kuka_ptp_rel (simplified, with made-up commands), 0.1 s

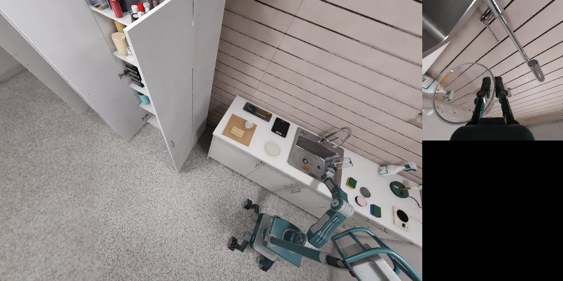R joints 6 47 85 0 -48 -143, 799 -86 558, 99 -11 12, 2 80 60, 7. Base. Camera -198 834 1721, 44 12 -89, 48 -87 12

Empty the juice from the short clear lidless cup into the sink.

PTP_REL {A1 0.05, A2 -0.72, A3 0.08, A4 -0.07, A5 2.20, A6 6.81}
GRIP(0.0)
